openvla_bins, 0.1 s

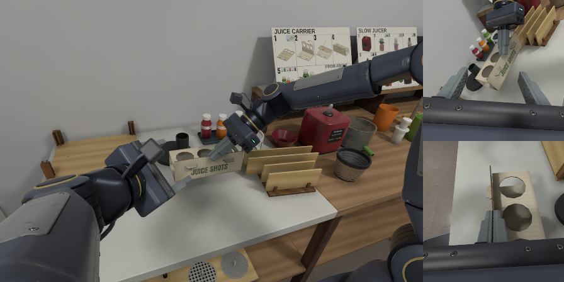R 6 39 632, -74 66 15, -32 -54 78, 1. L -79 43 464, 38 -17 91, 59 81 -9, 80. Base. Camera 569, 5 -83 -56

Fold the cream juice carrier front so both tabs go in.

126 143 137 129 134 132 0 128 129 131 119 128 116 186 128 128 128
